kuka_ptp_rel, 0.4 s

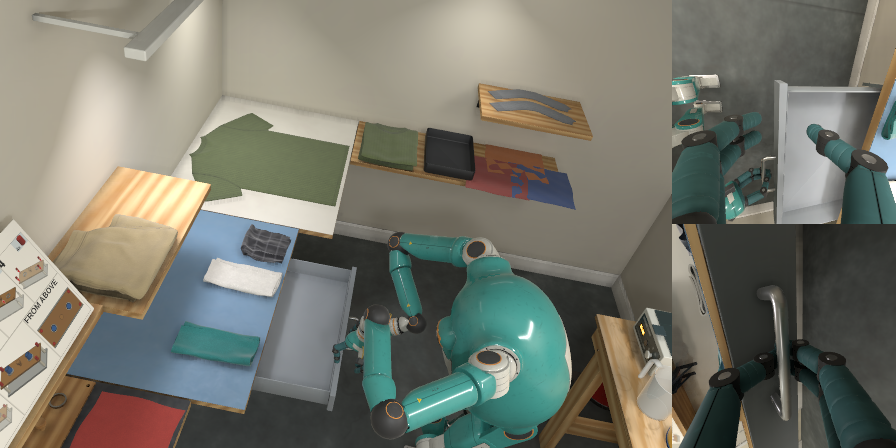R joints 78 46 -105 129 -14 -100 -62, 437 -122 724, 87 1 -50, -50 0 -87, 0, tips 0 -6 143, 12 -2 144, -12 -1 143. L joints 98 66 -62 127 -98 92 82, 447 143 903, 21 0 -98, 98 -1 21, 50, tips 0 34 145, 12 -33 147, -12 -33 147. Torso joints 402. Base. Camera 514 1233 2351, 3 -77 -64, -98 -15 13

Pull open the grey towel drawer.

R: PTP_REL {A1 -0.65, A2 -0.27, A3 -0.32, A4 1.24, A5 -0.36, A6 -1.40, A7 -0.16}
L: GRIP(50.0)
